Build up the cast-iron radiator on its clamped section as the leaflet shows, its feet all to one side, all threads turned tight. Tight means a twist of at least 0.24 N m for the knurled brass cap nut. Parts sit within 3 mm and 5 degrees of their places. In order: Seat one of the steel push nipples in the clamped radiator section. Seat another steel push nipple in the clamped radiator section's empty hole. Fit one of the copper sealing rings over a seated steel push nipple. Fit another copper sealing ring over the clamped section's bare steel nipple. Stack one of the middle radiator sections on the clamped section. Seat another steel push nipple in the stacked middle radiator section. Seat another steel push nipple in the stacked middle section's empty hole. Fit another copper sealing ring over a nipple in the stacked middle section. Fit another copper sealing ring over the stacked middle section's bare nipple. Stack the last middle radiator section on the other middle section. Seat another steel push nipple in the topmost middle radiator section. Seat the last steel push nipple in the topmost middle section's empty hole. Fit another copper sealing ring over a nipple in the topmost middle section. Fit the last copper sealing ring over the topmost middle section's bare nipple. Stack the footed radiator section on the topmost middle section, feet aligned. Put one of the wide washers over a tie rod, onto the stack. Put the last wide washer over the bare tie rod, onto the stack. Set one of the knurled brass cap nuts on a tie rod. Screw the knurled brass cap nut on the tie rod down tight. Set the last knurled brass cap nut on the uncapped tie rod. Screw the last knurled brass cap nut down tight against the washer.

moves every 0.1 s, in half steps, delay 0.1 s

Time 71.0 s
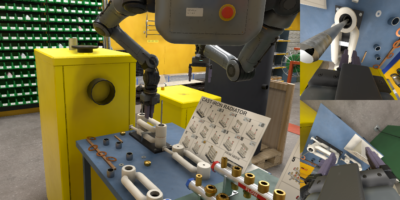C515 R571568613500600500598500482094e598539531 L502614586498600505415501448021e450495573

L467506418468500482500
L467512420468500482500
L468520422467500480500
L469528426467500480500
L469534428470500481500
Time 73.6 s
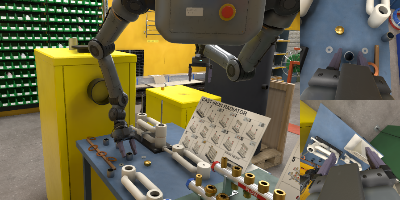C515 R571568613500600500598500482094e598539531 L482646540535574443415500448049e447520557

L500500500500500500460
L500500500500500500460
hold
L500500500500500500465
hold
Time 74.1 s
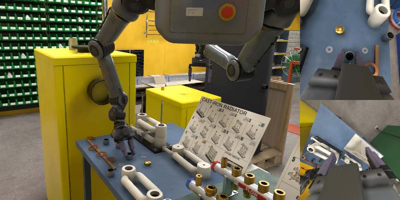C515 R571568613500600500598500482094e598539531 L482646540535574443415500448032e447520557

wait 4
L503470503500498500500
L510436507500494500500
L520414521500488500500
L535408528498484499500
L542406532498482499500
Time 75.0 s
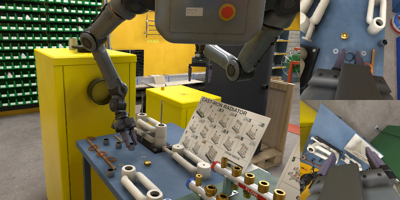C515 R571568613500600500598500482094e598539531 L485632543538575446418500442032e439511556

L543404534499482498500
L541404534499482498500e461446488
L543404536498480501500e468450490
L548406537498480501500e474458489
L549410540499482498500e478462487
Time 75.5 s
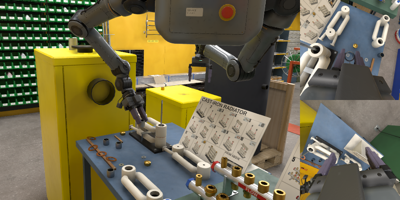C515 R571568613500600500598500482094e598539531 L497605552548575454430500428032e427496553

L551412542499482498500
L554414545499482498500
L557418547500480500500
L557424547498480501500
L554436543499484498500
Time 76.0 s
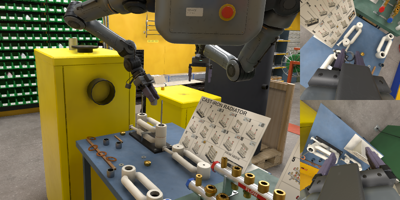C515 R571568613500600500598500482094e598539531 L512581565555575463445500417032e423488551

L548454539499486498500
L532492526500490500500
L516522514
L505524505500498500500
hold
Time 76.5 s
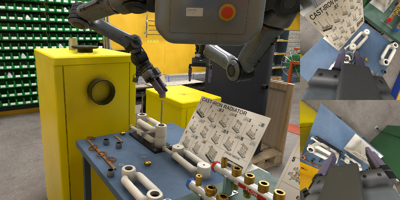C515 R571568613500600500598500482094e598539531 L521577572559574468452500412032e426488555

hold
hold
L501530502
L501560504e518520514
L502580501499502498500e526530518
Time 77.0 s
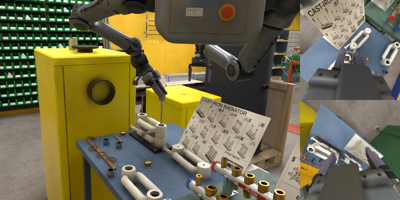C515 R571568613500600500598500482094e598539531 L521582572559574468453500412032e427490556

L501590502e529540515
L500594500e530544510
L500588500e532542510
L498572501e527536507
L498554501e519526503
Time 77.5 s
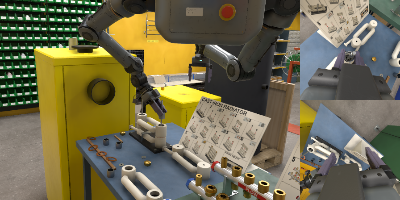C515 R571568613500600500598500482094e598539531 L521606573559574468452500412032e436501561

L500528500e511514501
L500508500e502502499
hold
hold
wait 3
L501502502
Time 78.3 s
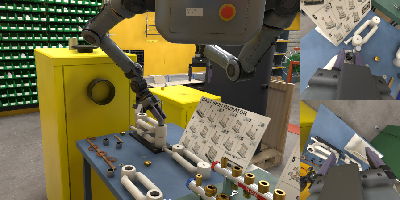C515 R571568613500600500598500482094e598539531 L521612573559574468452500412032e439504561

L501504502502498499500
L500508500
L499510498
L500508500
L501508502
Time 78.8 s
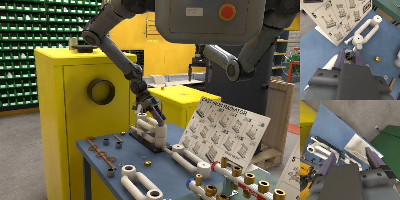C515 R571568613500600500598500482094e598539531 L521614573559574469453501412032e439505561

L500510500
L502510499
L501508502
L500508500
L500508500500500500500
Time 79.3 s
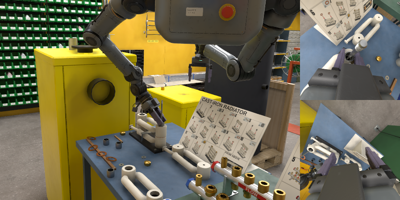C515 R571568613500600500598500482094e598539531 L521616573559574469453501412032e440507561

hold
hold
hold
L500500500500500500513
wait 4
L500500500
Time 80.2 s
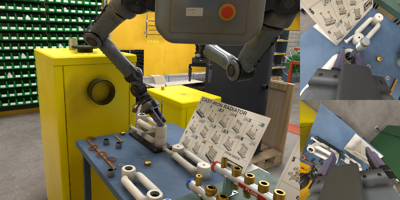C515 R571568613500600500598500482094e598539531 L521617573559574469453501412040e441507561

hold
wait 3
L485484504500498500504
L463470508500496500500
L435486512500488500500
L418512512500482500500
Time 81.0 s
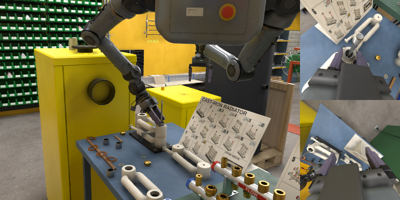C515 R571568613500600500598500482094e598539531 L517614574560574470454501411045e437505560

L407526509500480500500
L402528513500480500500
L399528511500480500500
L401530511500478500500
L401530511500478500500e483502478
